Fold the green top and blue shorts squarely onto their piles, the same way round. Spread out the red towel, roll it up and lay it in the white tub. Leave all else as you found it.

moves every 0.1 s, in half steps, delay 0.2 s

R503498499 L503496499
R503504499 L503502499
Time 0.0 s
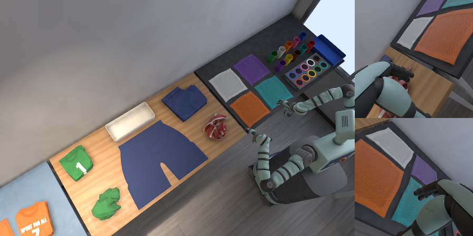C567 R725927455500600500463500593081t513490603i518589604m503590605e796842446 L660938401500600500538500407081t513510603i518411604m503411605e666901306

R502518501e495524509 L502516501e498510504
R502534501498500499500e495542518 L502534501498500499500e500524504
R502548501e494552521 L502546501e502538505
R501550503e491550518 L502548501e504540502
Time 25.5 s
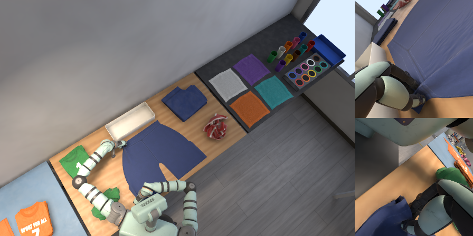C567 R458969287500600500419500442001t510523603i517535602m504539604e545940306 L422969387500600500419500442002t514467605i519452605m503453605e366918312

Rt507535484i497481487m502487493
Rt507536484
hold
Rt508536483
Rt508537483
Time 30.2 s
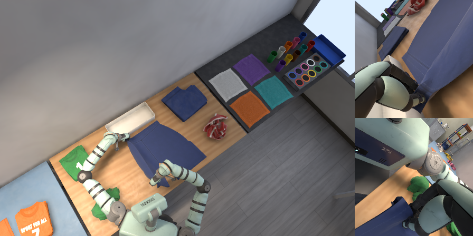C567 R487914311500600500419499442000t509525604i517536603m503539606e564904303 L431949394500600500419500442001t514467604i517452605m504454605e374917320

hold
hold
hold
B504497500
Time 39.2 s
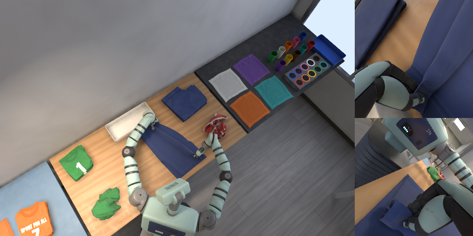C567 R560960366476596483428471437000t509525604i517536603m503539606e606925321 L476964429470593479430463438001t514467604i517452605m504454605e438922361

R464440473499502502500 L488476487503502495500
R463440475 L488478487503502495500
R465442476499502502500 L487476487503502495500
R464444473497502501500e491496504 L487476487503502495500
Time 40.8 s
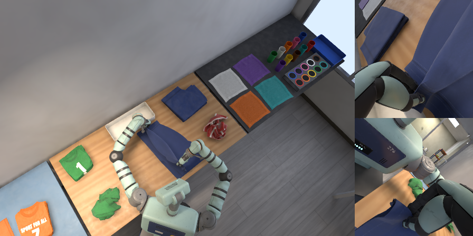C567 R527924341476596483425471441000t509525604i517536603m503539606e603919322 L464950420476596483425471441001t514467604i517452605m504454605e421916353

R480478478 L494488490
hold
hold
hold
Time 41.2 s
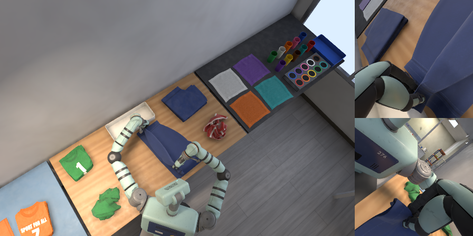C567 R520919336476595483424470442000t509525604i517536603m503539606e600917323 L462948418477596483424471441001t514467604i517452605m504454605e418915351

hold
R500496496
hold
hold
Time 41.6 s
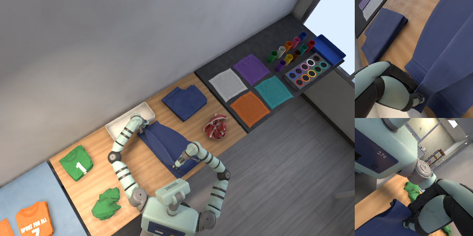C567 R521919337476595482424470442000t509525604i517536603m503539606e600917323 L462948418477596482424471442001t514467604i517452605m504454605e418915352

hold
hold
hold
hold
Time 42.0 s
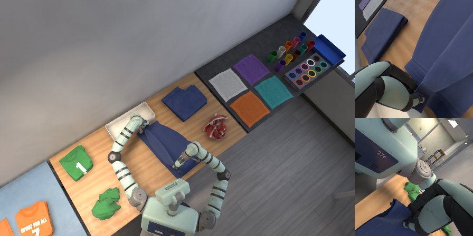C567 R521919337476595482424470442000t509525604i517536603m503539606e600917323 L462948418477596482424471442001t514467604i517452605m504454605e418915352

hold
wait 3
R493484492501500498500 L493486492
R486470488504500497500 L485476486503502499500
R480464486504502496500 L482472482504502497500
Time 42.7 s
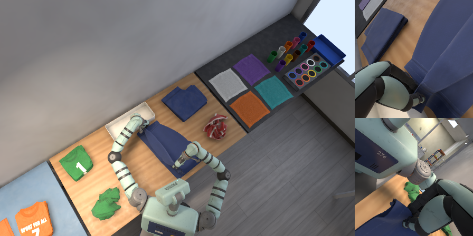C567 R520918336476595482424470442000t509525604i517536603m503539606e600917323 L462948418477596482424471442001t514467604i517452605m504454605e418915352

R480462486 L482474482502500496500
R482464487502500496500 L481474484502500496500
R485468490504500497500 L485476486504502497500
R490478493 L492484489
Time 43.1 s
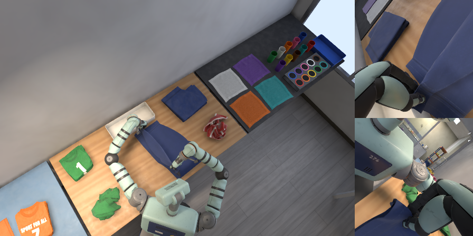C567 R516911334478596485423474442000t509525604i517536603m503539606e596912324 L458943415478596485423473442001t514467604i517452605m504454605e414913348

L498492495500500500500
R502496496500500500500
hold
hold
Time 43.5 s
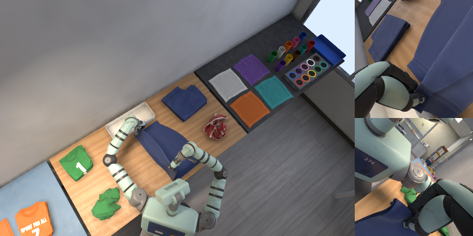C567 R514908333479597486423475442000t509525604i517536603m503539606e594908325 L456941414479597486423475442001t514467604i517452605m504454605e412912346

hold
hold
hold
hold
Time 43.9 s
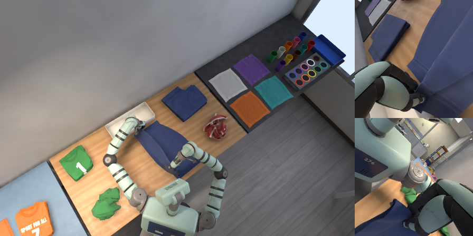C567 R514908333480597486423475442000t509525604i517536603m503539606e593908325 L456941414479597486423475442001t514467604i517452605m504454605e412912346

hold
hold
hold
hold
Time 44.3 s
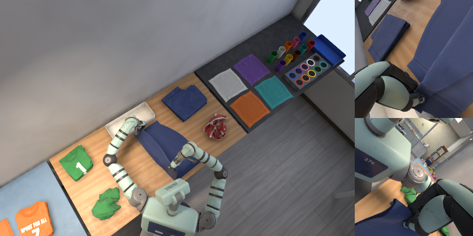C567 R514908334480597486423475442000t509525604i517536603m503539606e594908325 L456941414479597486423475442001t514467604i517452605m504454605e412912346

hold
R502498496
hold
hold
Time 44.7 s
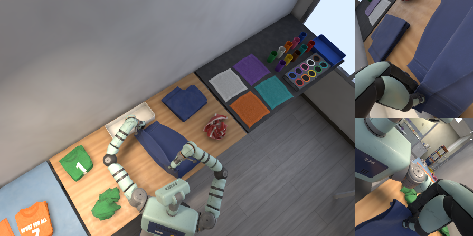C567 R514908333480597486423475442000t509525604i517536603m503539606e594908325 L456941414479597486423475442001t514467604i517452605m504454605e412912346

hold
hold
hold
hold
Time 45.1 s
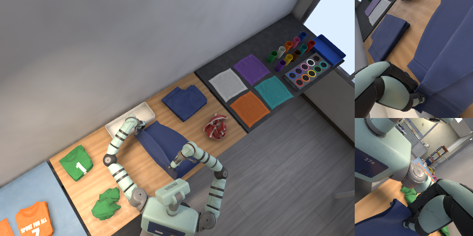C567 R514908333480597486423475442000t509525604i517536603m503539606e594908325 L456941414479597486423475442001t514467604i517452605m504454605e412912346

hold
hold
hold
hold
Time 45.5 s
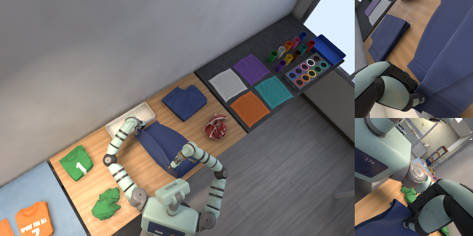C567 R514908333480597486423475442000t509525604i517536603m503539606e594908325 L456941414479597486423475442001t514467604i517452605m504454605e412912346

hold
hold
hold
hold
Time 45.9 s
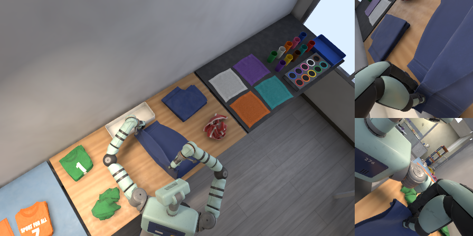C567 R514908333480597486423475442000t509525604i517536603m503539606e594908325 L456941414479597486423475442001t514467604i517452605m504454605e412912346

hold
hold
hold
hold
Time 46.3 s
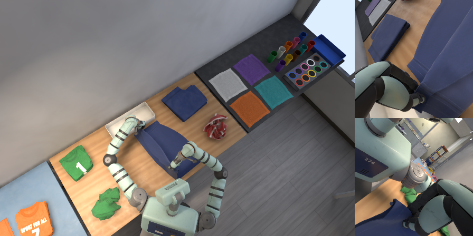C567 R514908333480597486423475442000t509525604i517536603m503539606e594908325 L456941414479597486423475442001t514467604i517452605m504454605e412912346

hold
hold
hold
hold
hold
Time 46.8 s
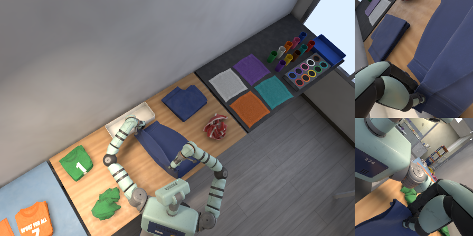C567 R514908333480597486423475442000t509525604i517536603m503539606e594908325 L456941414479597486423475442001t514467604i517452605m504454605e412912346

hold
hold
hold
R505500498501500498500 L503500499
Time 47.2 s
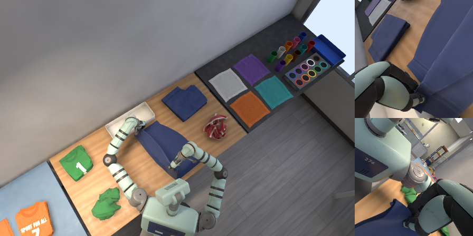C567 R514908333480597486423475442000t509525604i517536603m503539606e594908325 L456941414479597486423475442001t514467604i517452605m504454605e412912346

R511506501 L506504501500498500500
R512508504502498496500 L506504501
R512508504 L506504501
R511508501504500497500 L506506501
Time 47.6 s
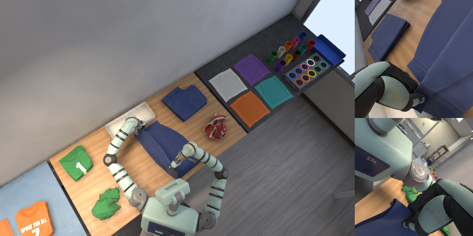C567 R515909334481597486423476441000t509525604i517536603m503539606e594908325 L457942414480597485423475441001t514467604i517452605m504454605e412912347

R511508501504500497500 L506506501
R511508501502498496500 L508504502501498498500
R510508503 L508504502
R512510504501500498500 L506504501
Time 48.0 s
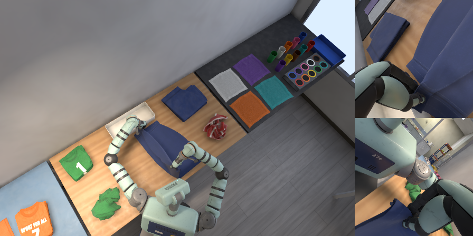C567 R518912335483598488423479440000t509525604i517536603m503539606e596908324 L458944415480597485423475441001t514467604i517452605m504454605e413913347

R512512504 L504504500
R513512502 L504502500
R513512502 L506502501
R512514504 L506504501
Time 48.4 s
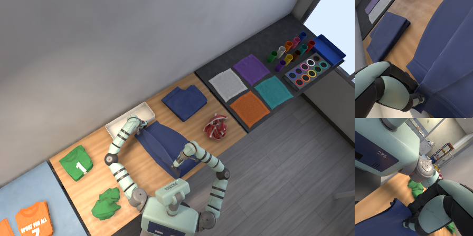C567 R520915337484598488423480440000t509525604i517536603m503539606e597909324 L459946416480597485424475440001t514467604i517452605m504454605e414914348

R513514505 L506504501
R520514510 L510504503
R526514515 L513506505
R529516519 L512506506
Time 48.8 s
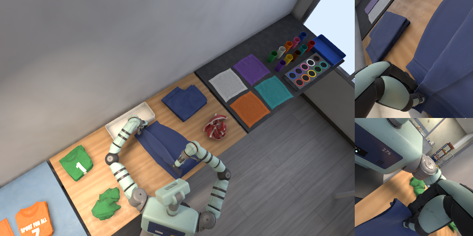C567 R523919339484598488423480440000t509525604i517536603m503539606e599911323 L460947417480597485423476440001t514467604i517452605m504454605e414915349

R529516519 L512506506
R529516519502498501500 L514506507502498501500
R529516519 L514504507
R529516519 L514504507
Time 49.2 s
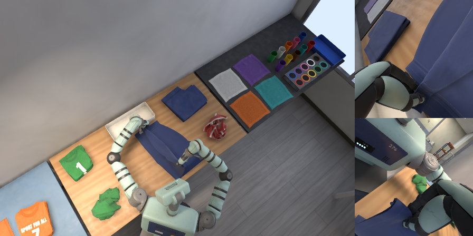C567 R529923343484598488423480440000t509525604i517536603m503539606e602913322 L463950419480597485424475440001t514467604i517452605m504454605e417916351

R530516520501500498500 L512506506
R531520518 L512508506
R529524517500498500500 L512508506500498500500
R530528520 L512508506
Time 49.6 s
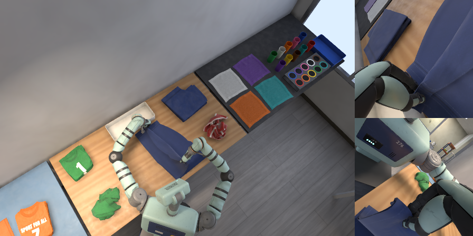C567 R535927349484598488423480439000t509525604i517536603m503539606e605913321 L466952421480597486424476440001t514467604i517452605m504454605e419918353

R530528520 L514508507
R529528519 L514508507
R529526519503498499500 L512508506502498501500
R530528520 L512508506
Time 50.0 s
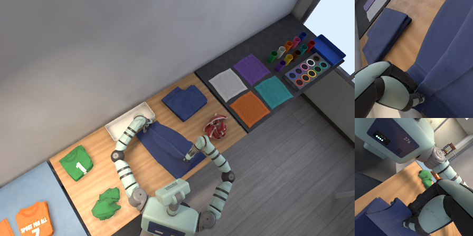C567 R542934354484598488424480439000t509525604i517536603m503539606e607915320 L469955424480597485425475439001t514467604i517452605m504454605e422919354

R530528520 L512508506
R528530516500498500500 L512508506500498500500
R526534515 L512508504
R524536514 L511508505502498501500
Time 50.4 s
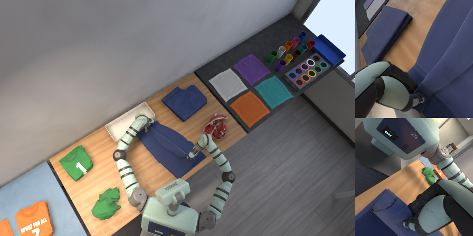C567 R548941359484598488424480438000t509525604i517536603m503539606e607916320 L471958426480597485425475438001t514467604i517452605m504454605e425921356

R524536514503498499500 L511508505502498501500
R524536514 L511506505502498501500
R524536514500498500500 L511506505
R524536514500498500500 L512508506500498500500
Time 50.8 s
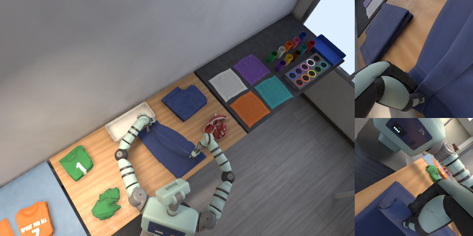C567 R553950363484598488425480436000t509525604i517536603m503539606e607919320 L474960428480597485426475437001t514467604i517452605m504454605e428922357

R522532514 L512508504500498500500
R514518507503498499500 L506502501
hold
R500498496
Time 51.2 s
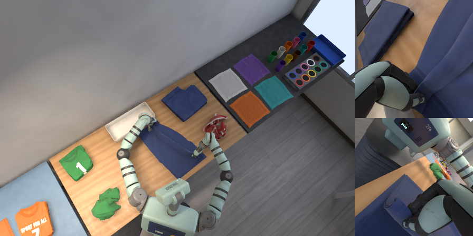C567 R558958367484598488426480435000t509525604i517536603m503539606e605921321 L476963429480597485427475436001t514467604i517452605m504454605e431923359

R500498496500500500500
hold
hold
R504502497501500498500 L504498497503500499500
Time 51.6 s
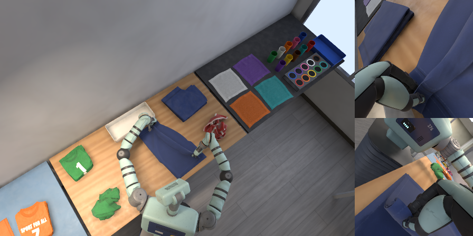C567 R558958367484598488426480435000t509525604i517536603m503539606e605921321 L476963429480597485427475436001t514467604i517452605m504454605e431923359

R508510497504500496500 L504502497504500496500
R507514499505500494500 L503504499505498494500
R509516500505500494500 L504504500505498494500
R511518501505500494500 L503504499506500492500
R509516500505500494500 L503506499506500492500e495508497
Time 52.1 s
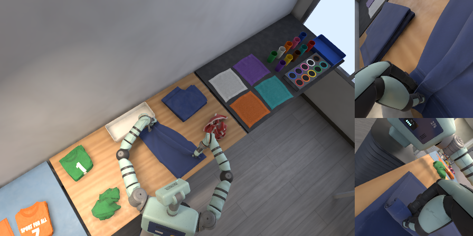C567 R559961368487599490426484435000t509525604i517536603m503539606e605921321 L476964430483598488427479435001t514467604i517452605m504454605e430924358

R507510499504500496500 L503502499
L501498498501500498500
hold
R500498496 L502496496
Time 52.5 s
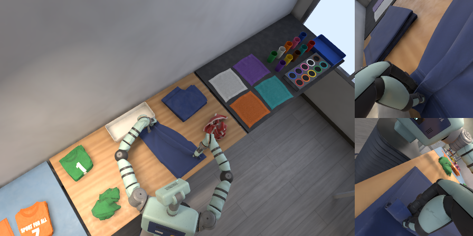C567 R561964369491599494425489434000t509525604i517536603m503539606e606922321 L477966430487599491426485434001t514467604i517452605m504454605e427925357

Rt508536483
Rt507531487i498486492m501492494 Lt503473485i500517492m500508496
Rt504509498i501508502m500513501 Lt500497498i501497500m500491501
Rt503482501i501535503m499531501 Lt499525501i501476501m500473501
Rt503473501i501539502m498532500 Lt499533501i502472501m500470500
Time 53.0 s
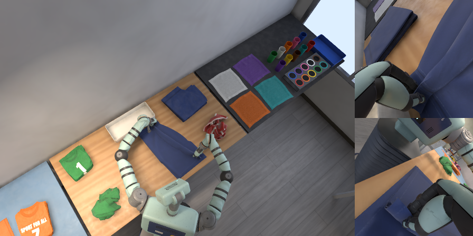C567 R561965369491599494425490434000t509526604i517536603m504540606e606922321 L477966430488599491426485434001t514467604i516452605m504454605e427926357

Rt502470500i499532499m499524498 Lt499536499i501472499m500477499
Rt501485499i499516498m500514498 Lt500518499i500487499
Lt500506499i500496499
Ri500502500
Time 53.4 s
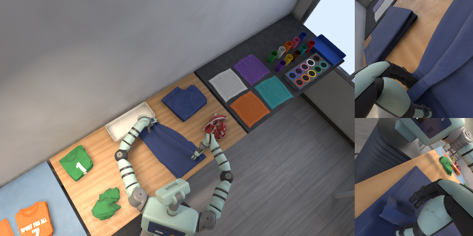C567 R561965369491599494425490434055t512505605i518573606m503572606e606922321 L477966430488599491426485434057t513495605i518425606m503425606e427926357

Lt500499500
hold
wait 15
R487496498503500495500t500497500i500503500m500503500 L509496487504500496500t500503500i500497500m500497500
R474494503507498490500t500492500i500508500m500509500 L518494478508498488500t500508499i500492500m500491500
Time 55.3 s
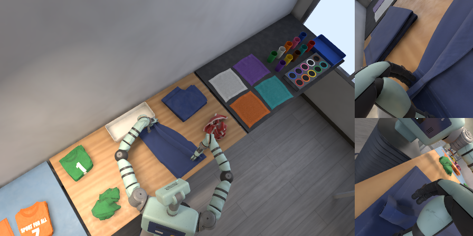C567 R561965369491599494425490434066t513500604i518579605m503578605e606922321 L477966430488599491426485434067t513500604i518421605m503421605e427926357

R470492507508496488500t500490499i500508499m500511500 L521492477509496487500t500510499i500491499m500490500
R470492507507496490500i500506499 L521492477509498487500i500494499
R470494507507498490500i500503499 L521492477510498485500
R471494508508498488500 L521492477509498487500
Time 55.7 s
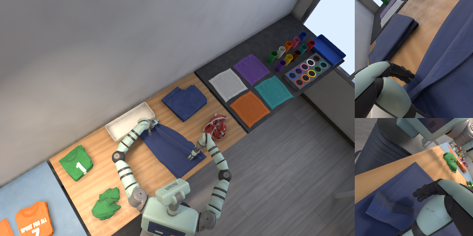C567 R556964370499600498426498433081t513491604i518587605m503588606e603921322 L481965427496600497427495432081t513509604i518413605m503412605e423926355

R472494506510496489500 L522492475509498487500
R472492506509496491500 L522494475509496487500
R477494506507498490500 L524494479508498488500
R481498506508500488500 L527496482508500488500
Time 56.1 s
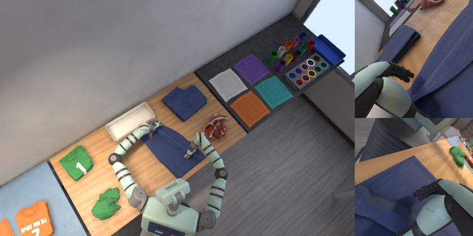C567 R550963373507600504428508431081t513490603i518586605m503590605e596919325 L486964422506600504428507431081t513510603i518411604m503411605e417927351

R483498507508500488500 L527496482508500488500
R483498507507500490500 L527496482507500490500
R483498507509500491500 L525498481507500490500
R483498507509500491500 L528498480508500488500
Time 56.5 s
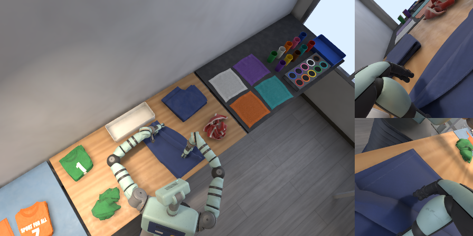C567 R545963376516598510430519431081t513490603i518586605m503590605e589916327 L492964419515598511430519431081t513510603i518411604m503411605e414929349

R483498507507500490500 L528496480508500488500
R483498507507500490500 L525496481505502489500
R490496502505500494500 L514496489
L507498495501500498500
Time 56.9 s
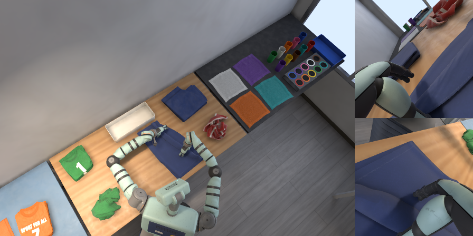C567 R542964378523596515431527433081t513490603i518586605m503590605e585915328 L498964416522596516431527433081t513510603i518411604m503411605e413931348

L504496497
R504498497
L499496497
hold
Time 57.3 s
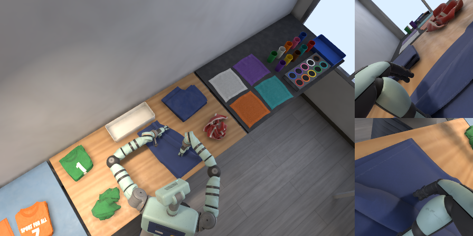C567 R541963379524596517432529433081t513490603i518586605m503590605e584915328 L499964415524596517432529433081t513510603i518411604m503411605e413932348

hold
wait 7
R504498497 L504498500
R506500501 L508498502
R508500502 L508500502
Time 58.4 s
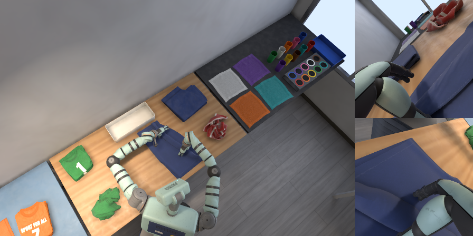C567 R541964379524596517432529433081t513490603i518586605m503590605e584915328 L499964415524596517432529433081t513510603i518411604m503411605e414932348

R508500502 L508500502
hold
hold
hold
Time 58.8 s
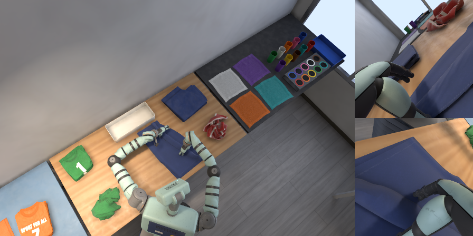C567 R542964380524596517432529433081t513490603i518586605m503590605e583915328 L501965416524596516432529433081t513510603i518411604m503411605e415933349

hold
B501499500
B502498500
B504497500
B505496500
R504498497 B507496500
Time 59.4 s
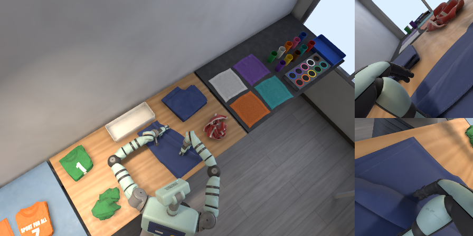C567 R543964380524596517432529433081t513490603i518586605m503590605e584915329 L501965416524596517432529433081t513510603i518411604m503411605e416933350

B508495500
B509493500
B510492500
B511492500
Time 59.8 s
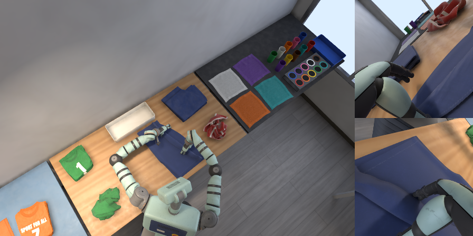C567 R546964382524596517432529433081t513490603i518586605m503590605e586915331 L504965418524596517432529433081t513510603i518411604m503411605e418933351

B512492500
B512491500
B512491500
Rm501499500 B513491500
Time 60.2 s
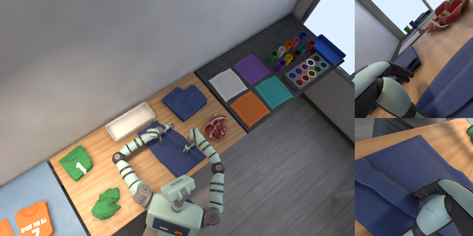C567 R551964386524596517432529433081t513490603i518586605m503590605e591915334 L509965422524596517432529433081t513510603i518411604m503411605e423933355

B513491500
B513491501
B513491501
Rm499500500 B512491500
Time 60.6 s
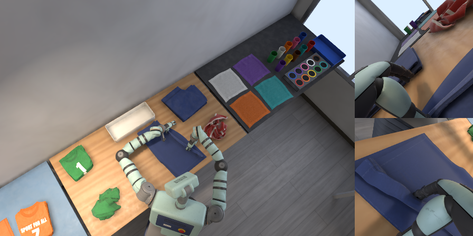C567 R556964390524596517432529433081t513489603i518586605m504590605e597915338 L514965426524596517432529433081t513510603i518411604m503411605e428933359

B511492500
Ri500504499 B510492500
L501496498 B509493500
Ri500503499 B508494500
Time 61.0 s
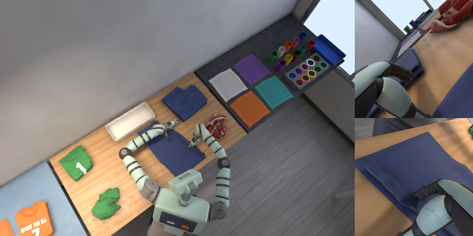C567 R561964394524596517432529433081t513489603i518586605m503590605e602915342 L519965430524596517432529433081t513510603i518411604m503411605e433933363

B507495500
Rm501499500 B506496500
Ri500499500 B505497500
B503498500
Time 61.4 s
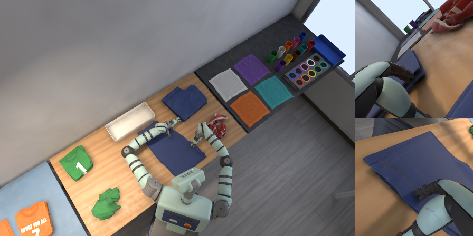C567 R565964397524596517432529433081t513489603i518590604m503590605e606915346 L523965433524596517432529433081t513510603i518411604m503411605e438933366

B501499500
hold
hold
hold
